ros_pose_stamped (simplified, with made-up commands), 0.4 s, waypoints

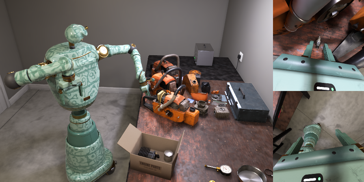R 401 -251 1214, 0 0 -100, 0 -100 0, 110. L 370 470 892, 30 19 -94, 60 -80 3, 34. Camera 1455 -810 1897, -60 63 -49, 72 69 -1
right_pose: {position: {x: 0.4008, y: -0.2514, z: 1.2136}, orientation: {x: -1.000, y: 0.000, z: 0.002, w: 0.002}}
right_gripper: {position: 0.1100}
left_pose: {position: {x: 0.3702, y: 0.4698, z: 0.8923}, orientation: {x: -0.932, y: -0.315, z: -0.175, w: 0.041}}
left_gripper: {position: 0.0345}

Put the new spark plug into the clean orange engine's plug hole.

right_pose: {position: {x: 0.4008, y: -0.2515, z: 1.2136}, orientation: {x: -1.000, y: -0.001, z: 0.001, w: 0.002}}
left_pose: {position: {x: 0.3746, y: 0.4720, z: 0.8767}, orientation: {x: -0.932, y: -0.313, z: -0.175, w: 0.041}}
